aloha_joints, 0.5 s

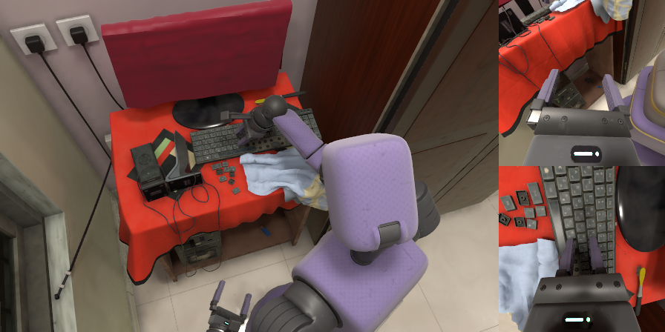R joints 49 11 -7 64 31 -83 119, 514 -148 791, 36 32 -87, 86 -47 18, 23. L joints -24 9 22 90 106 -81 40, 212 141 718, 50 -85 -13, -81 -41 -42, 68. Torso joints 292. Camera 49 264 1786, 34 -33 -88, -67 -74 2
[-0.417, 0.154, 0.381, 1.576, 1.854, -1.412, 0.702, 1.00, 0.854, 0.189, -0.113, 1.125, 0.549, -1.448, 2.074, 0.33, 0.292]

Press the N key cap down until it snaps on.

[-0.414, 0.154, 0.380, 1.575, 1.852, -1.411, 0.704, 1.00, 0.828, 0.183, -0.108, 1.085, 0.548, -1.364, 2.034, 0.33, 0.291]
